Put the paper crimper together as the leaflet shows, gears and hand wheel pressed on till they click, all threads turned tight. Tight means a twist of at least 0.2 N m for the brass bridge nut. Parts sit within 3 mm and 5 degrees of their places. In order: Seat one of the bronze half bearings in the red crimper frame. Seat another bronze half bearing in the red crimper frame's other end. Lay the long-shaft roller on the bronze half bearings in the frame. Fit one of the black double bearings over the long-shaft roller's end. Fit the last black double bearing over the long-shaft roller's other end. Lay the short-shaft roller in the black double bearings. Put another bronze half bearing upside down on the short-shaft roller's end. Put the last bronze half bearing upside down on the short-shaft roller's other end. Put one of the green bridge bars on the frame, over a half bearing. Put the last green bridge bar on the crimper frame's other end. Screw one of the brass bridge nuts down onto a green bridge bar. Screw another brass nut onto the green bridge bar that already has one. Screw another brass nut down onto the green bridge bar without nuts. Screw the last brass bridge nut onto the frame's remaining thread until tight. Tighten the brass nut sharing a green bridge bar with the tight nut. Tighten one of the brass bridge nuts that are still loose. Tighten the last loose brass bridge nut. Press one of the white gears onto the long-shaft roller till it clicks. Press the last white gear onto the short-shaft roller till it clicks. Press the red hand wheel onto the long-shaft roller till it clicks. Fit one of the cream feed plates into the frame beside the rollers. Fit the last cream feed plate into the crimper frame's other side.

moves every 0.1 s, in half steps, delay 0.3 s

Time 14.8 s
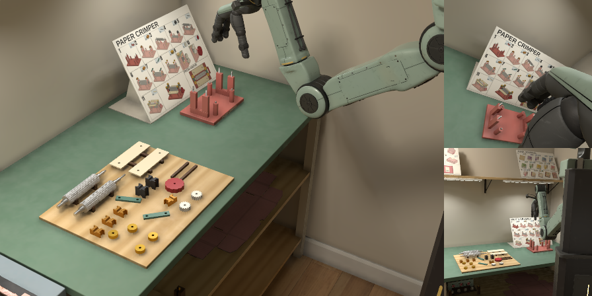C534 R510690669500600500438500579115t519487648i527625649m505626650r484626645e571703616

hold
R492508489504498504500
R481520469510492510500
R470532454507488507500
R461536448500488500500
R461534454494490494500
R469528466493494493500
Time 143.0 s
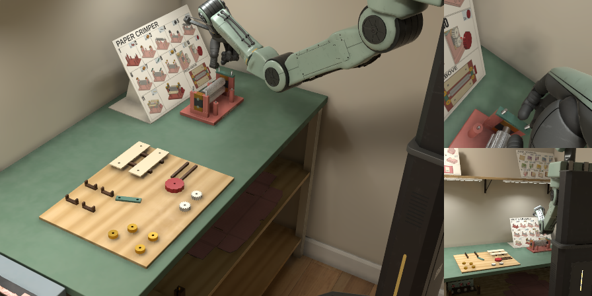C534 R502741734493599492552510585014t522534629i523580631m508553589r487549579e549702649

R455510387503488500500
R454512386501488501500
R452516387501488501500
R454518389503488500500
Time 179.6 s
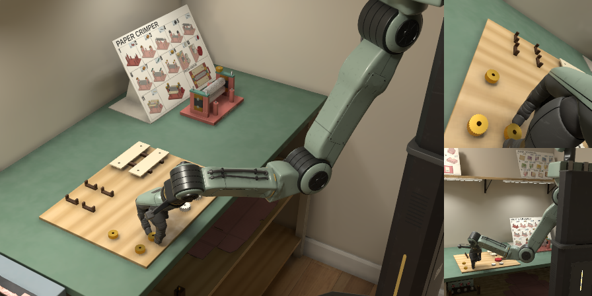C534 R463769548500600500436500577010t520535649i521576650m508552589r487549580e560729567

R500496500t501510498m500500496r500500497
R501474504m500500496r500500497
R504452516m500500496r500500497
R515454550
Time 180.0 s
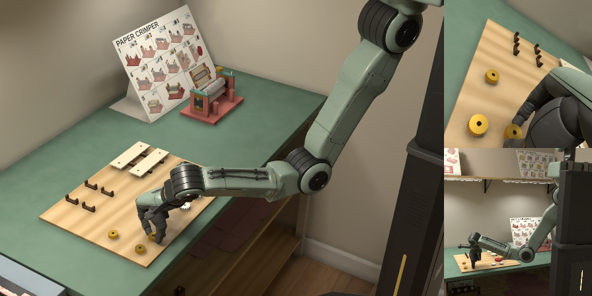C534 R463769548500600500436500577009t519536649i521575650m508552585r487549575e560729567

R525468587m500500496r500501497
R529480608
R529484614501500499500m500501497r500501497
R530486615
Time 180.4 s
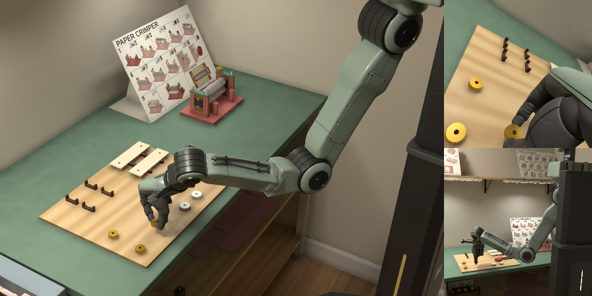C534 R465761556500600499436500577009t519536649i521575650m508552580r487549572e561730569

R530486615m500501498r500501498
R530488615
R530486618
R530486615
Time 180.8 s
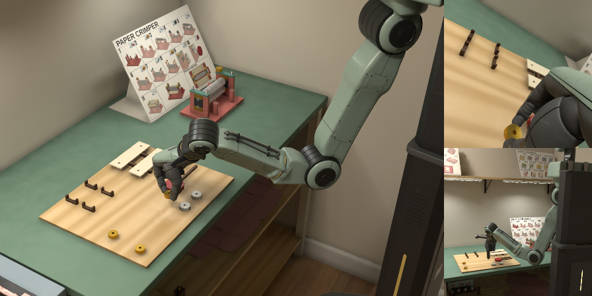C534 R473757584500600499436501577009t519536649i521575650m508553577r487550568e571736581

R532486614503498500500
R530486615
R530486615
R530486615
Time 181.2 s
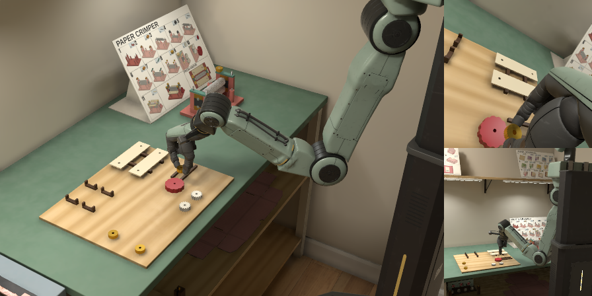C534 R478754607500600499436501577009t519536649i521575650m508553576r487551568e576737587

R530486615501500499500
R530486615
R530484615
R530484615
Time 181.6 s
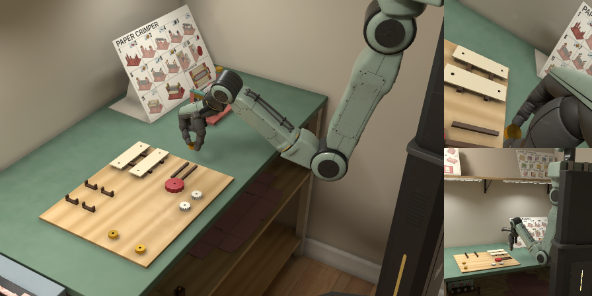C534 R486751636501600500435501576009t519536649i521575650m508553576r487551568e579738595

R530486615
R530486615
R529484614
R530484615503498500500
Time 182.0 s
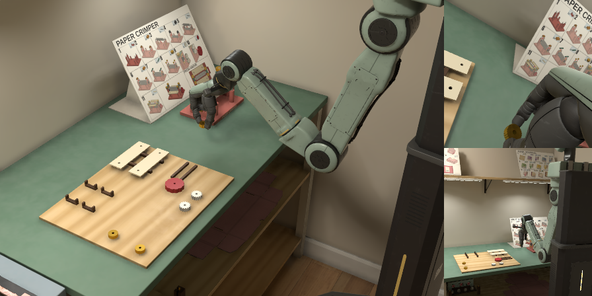C534 R492748658501600499435501576009t519536649i521575650m508553576r487551568e578737601

R530484615
R532486614
R532486614
R530484615
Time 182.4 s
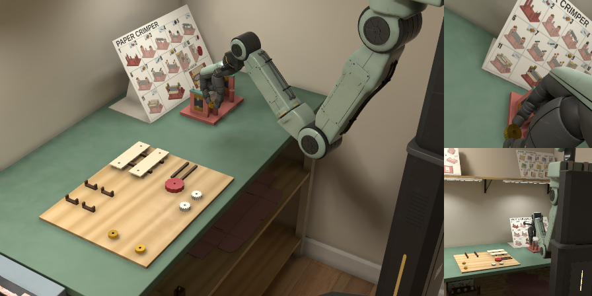C534 R500744687501600500434501575009t519536649i521575650m508553576r487551568e574733616

R529484614
R529484614501500499500
R531484612
R528486604
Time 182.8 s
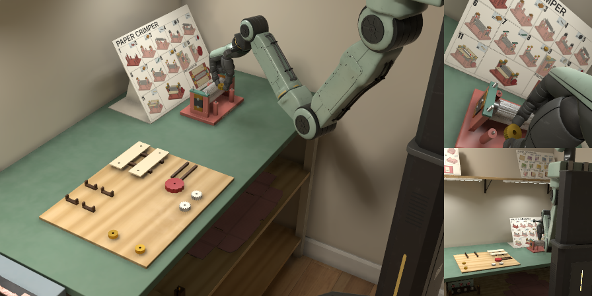C534 R506741713501600500434501575009t519536649i521575650m508553576r487551568e572726632

R521490588
R515504558
R508516531
R503514511
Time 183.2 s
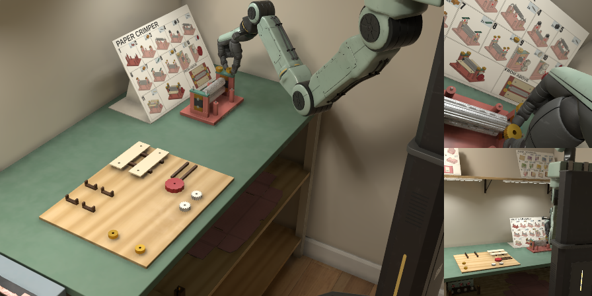C534 R513738736502600499434502575009t519536649i521575650m508553576r487551568e571717647

hold
R499500499
hold
hold
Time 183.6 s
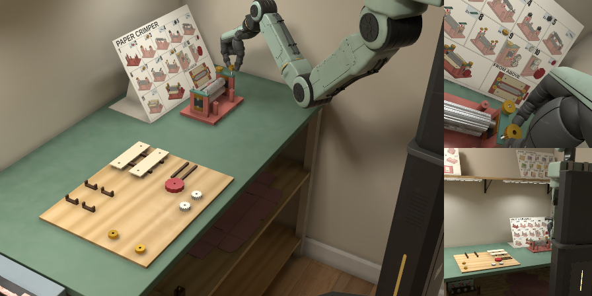C534 R514741740502600500434501575009t519536649i521575650m508553576r487551568e572715649

R497504500500498500500
R497508500
R499510501499500499500
R500510500
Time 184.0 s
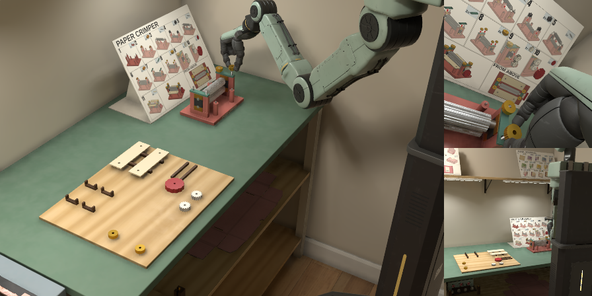C534 R513741740502600500433501575009t519536649i521575650m508553576r487551568e572715649

hold
hold
hold
hold
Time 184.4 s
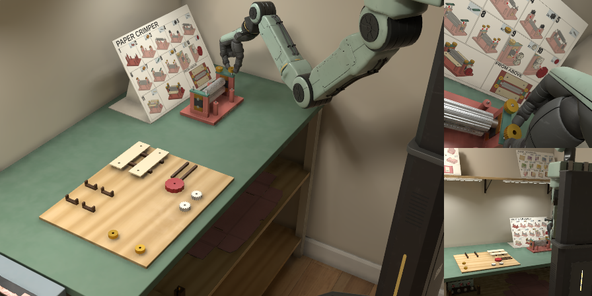C534 R513743740502600500433502575009t519536649i521575650m508553576r487551568e572715649

R500506500
R500510500
R500510500t502510497i501491498m500501500r500501499
R500506500501504499500
R500504500501524499500
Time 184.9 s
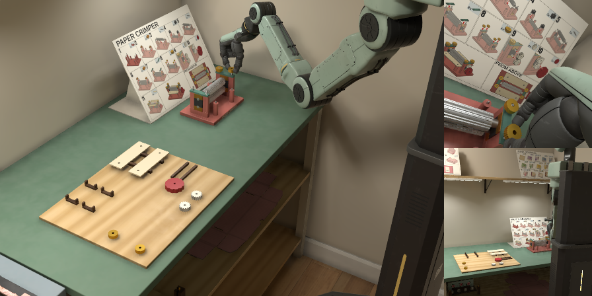C534 R513743740502600500433502575009t519536649i521575650m508553576r487551568e572715649

R500500500500544500500
R499500499500560500500
R500500500499568499500
R500500500499572499500
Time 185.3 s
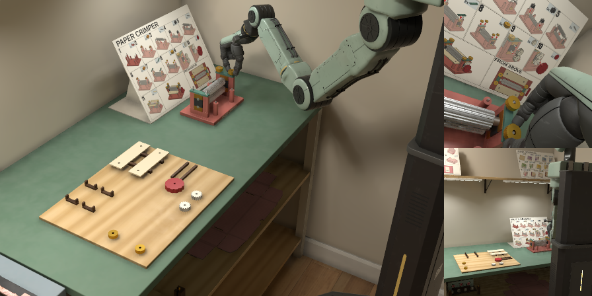C534 R514745740503600500443502582010t520535648i521574650m508554575r487552567e570717646

R500500500501574499500
R506500497501564499500t501506499i501495499
R524502493504534501500t500501500i500499500
R535504499504510501500t500499500i500501500
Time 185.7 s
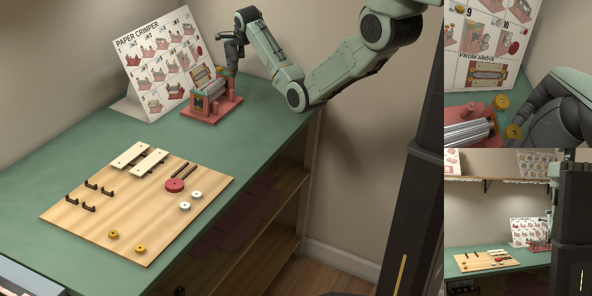C534 R514745740502600497492503600010t520535648i521574650m508554575r487552567e564715644

R529504519t499499500
R504500527i499504500m500498503r500498504
R474502511500500500500m500499505r500497507
R456500498r500497508
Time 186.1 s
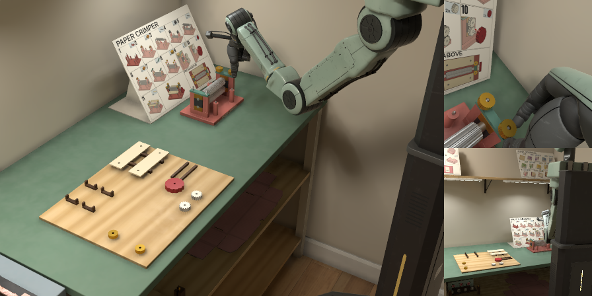C534 R519746740500600500514500599010t520536648i521575650m508554576r487552567e565716643

R449500508t505502500m500500503
R453498506t510506500m500500503
R469498471t510512499
R492502449t505509499m500500503
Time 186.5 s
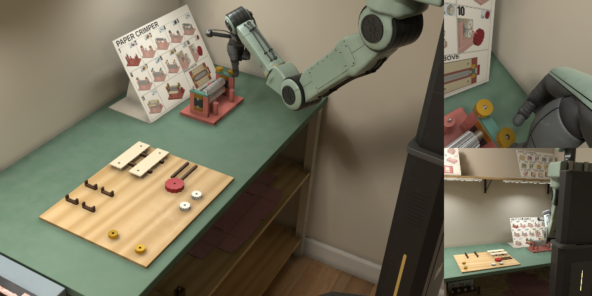C534 R515746742500600499514501599017t512530648i520578650m508553580r487549573e562714645

R523500469t500501500r500500502
R540498492t498499500m499500503r500500503
R547502488t497498500i500494499
R543502492i501491498m500500503
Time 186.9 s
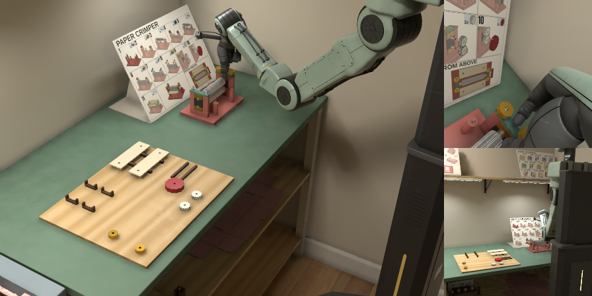C534 R509746737500600500514500599011t523537648i520582651m509553583r487548575e561716641

R528500529t499499500i501489498
R506498552m500500502
R480502531i499500500m500500502
R460502505i500503500r500500501
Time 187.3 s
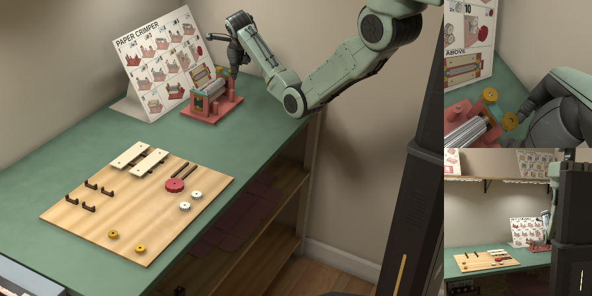C534 R518746737499600500514500599011t520535648i521578650m508553586r487548578e565718642

R452500508
R452498505t510506500i500502500
R467500471t511512499
R492502449t506509499
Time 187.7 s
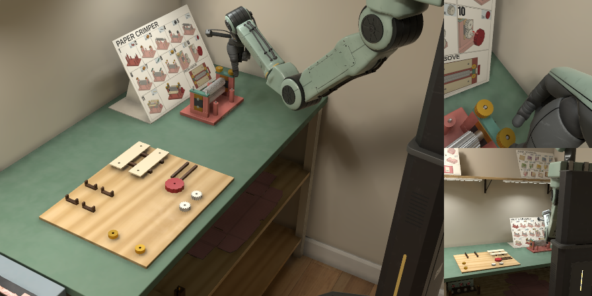C534 R514746743500600499514501599018t511528649i521577650m508553588r487548579e561713646

R523500469t500501500m500500501
R540498492t497499500i500496500
R547502488t497498500
R544504491i499491499
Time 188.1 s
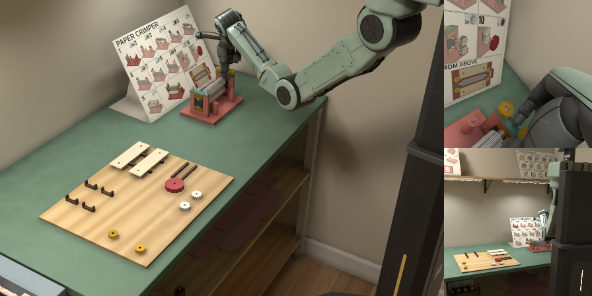C534 R509746738500600500514500599012t522536648i520581650m508553589r487548579e560715642

R528502529i500489498
R506498552i501495499
R480500531i500501500
R459502506
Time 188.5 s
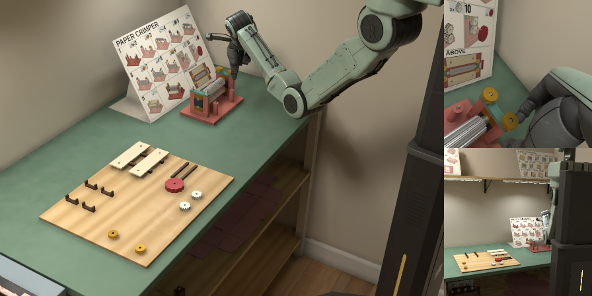C534 R517746736500600500514500599012t520535648i520580651m508553589r487548579e565719640

R450498509
R452498505t510506500
R467500471t511512499
R492502449
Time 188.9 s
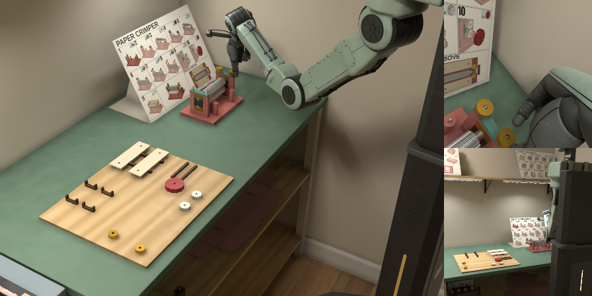C534 R514746743500600499514501599018t511527649i521577650m508553590r487548579e560712646

R523498469t500501500
R541498491t497499500
R547502488i500495499
R544504491i500491498
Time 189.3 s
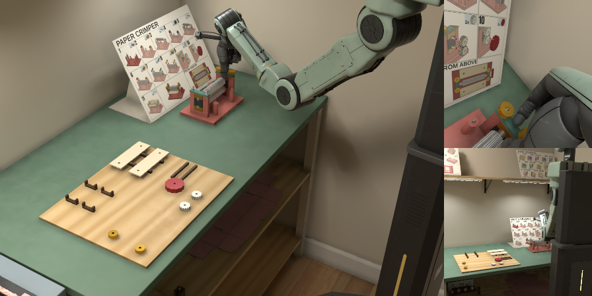C534 R509746737500600500514500599012t522536648i520582651m508553590r487548579e560716642

R529502527i501489498
R506498552
R478500532i499500500
R459502506i499503500
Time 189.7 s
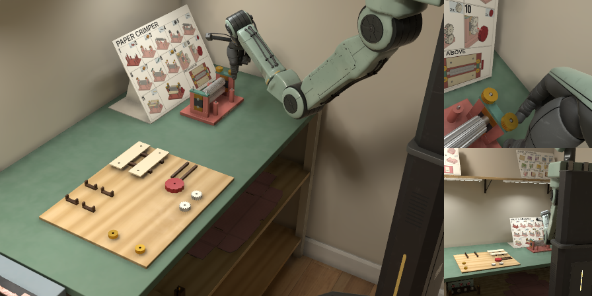C534 R518746737500600500514500599011t519535648i521578650m508553590r487548579e565718641

R452498508t506502500
R453498503t511505500i500502500
R467500471t512512500
R491502450t505508499
